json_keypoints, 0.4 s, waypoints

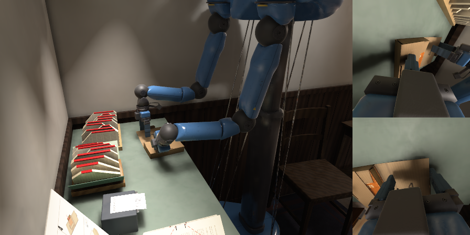R 501 -194 35, 0 9 -100, 8 -99 -9, 94. L 483 11 47, 7 -72 -69, 5 -69 72, 0. Base. Camera 715 1065 680, -27 -87 -41, -95 30 -1
{"right": {"points": [501.3, -205.3, 154.4, 496.6, -137.7, 40.1, 506.1, -250.8, 29.7]}, "left": {"points": [475.1, 97.1, 129.4, 483.9, 3.8, 53.7, 482.8, 17.6, 39.3]}, "base": [0.0, 0.0, 0.000]}

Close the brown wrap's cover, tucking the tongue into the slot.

{"right": {"points": [496.7, -213.5, 184.3, 496.4, -133.1, 78.6, 505.3, -244.0, 55.3]}, "left": {"points": [474.4, 95.3, 123.4, 482.5, 2.7, 46.8, 481.3, 16.8, 32.3]}, "base": [0.0, -0.1, 0.000]}
